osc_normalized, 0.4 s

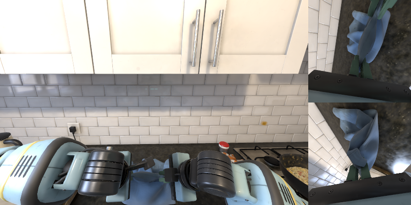R 463 -31 1105, 56 48 -68, -77 -1 -64, 9. L 463 87 1108, 64 -6 -76, -77 -5 -64, 7. Base. Head 0 15. Camera 149 0 1457, 97 0 -26, 0 -100 0

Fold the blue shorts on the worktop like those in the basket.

[-0.275, 0.002, -0.285, -0.027, 0.176, 0.042, 0.91, -0.275, 0.006, -0.294, 0.022, 0.162, -0.037, 0.93, 0.000, 0.000, 0.000, 0.000, 0.000]
